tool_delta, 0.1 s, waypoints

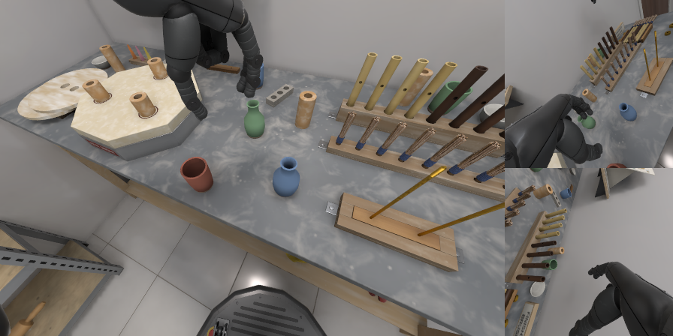R 529 33 240, 48 79 38, -59 -3 81, 96, tips 15 -12 123, 24 105 124, 6 106 125, -10 40 66, -21 39 60. L -46 138 206, -1 100 1, -77 0 -64, 55, tips 15 -11 124, 24 -81 125, 6 -82 125, -10 -40 66, -21 -39 59. Base. Camera 358, -6 83 56, 100 7 0

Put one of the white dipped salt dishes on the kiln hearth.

R522460515503527501500t500500500i499500500r499500501l500500500 L499500500500500500500t500500500i500501500m500500500r500500500l500500500 B500499500
